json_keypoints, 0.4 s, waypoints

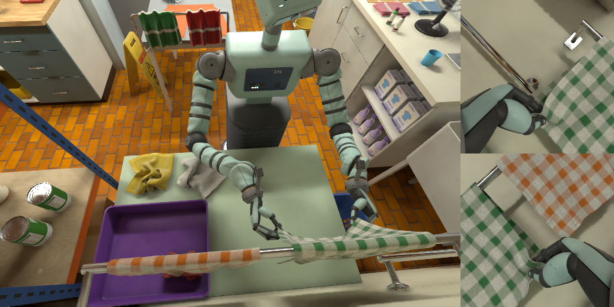R 701 -62 1127, 60 80 5, 80 -60 -3, 0, tips 13 40 102, 19 45 105, 4 43 103. L 697 139 1126, 59 -80 4, -80 -59 3, 0, tips 11 -39 102, 19 -44 105, 3 -42 104. Base. Camera 790 -212 1716, -50 5 -86, 8 100 1
{"right": {"points": [629.1, -157.7, 1121.0, 692.7, -55.6, 1126.9, 708.7, -67.5, 1126.3], "thumb": [13.1, 39.7, 102.4], "index": [19.2, 44.6, 105.0], "middle": [3.8, 43.3, 103.4]}, "left": {"points": [626.0, 235.6, 1121.3, 689.2, 133.2, 1126.7, 705.3, 145.1, 1126.2], "thumb": [11.3, -39.1, 102.4], "index": [18.8, -44.3, 104.9], "middle": [2.7, -42.5, 103.9]}, "base": [0.0, 0.0, 0.000]}

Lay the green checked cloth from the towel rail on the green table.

{"right": {"points": [510.7, -168.7, 1235.9, 556.4, -59.9, 1211.9, 574.0, -69.5, 1210.4], "thumb": [15.9, 60.4, 91.1], "index": [16.0, 28.2, 96.8], "middle": [4.1, 37.6, 100.4]}, "left": {"points": [510.5, 245.2, 1234.2, 555.8, 136.4, 1209.7, 573.3, 145.9, 1208.1], "thumb": [16.2, -61.0, 90.4], "index": [16.0, -27.9, 96.7], "middle": [3.8, -35.6, 100.0]}, "base": [0.1, 0.1, 0.000]}
